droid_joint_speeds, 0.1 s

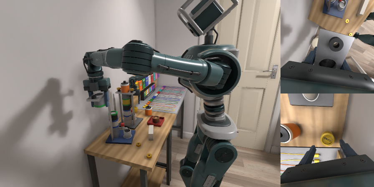R joints 80 50 -112 58 -79 62 -86, 527 -449 89, 1 -1 -100, 100 4 1, 78. L joints 109 35 -107 81 107 -87 -44, 532 200 338, -1 0 -100, -100 -4 1, 58. Torso joints 483. Base. Camera 209 846 608, 18 -93 -31, -98 -18 -5

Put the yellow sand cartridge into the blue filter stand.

[-0.12, -0.08, 0.01, -0.11, 0.02, -0.09, -0.02, 0.29, 0.00, 0.00, 0.00, 0.00, 0.00, 0.00, 0.00, 0.64, 0.000, 0.000, 0.000, 0.00]
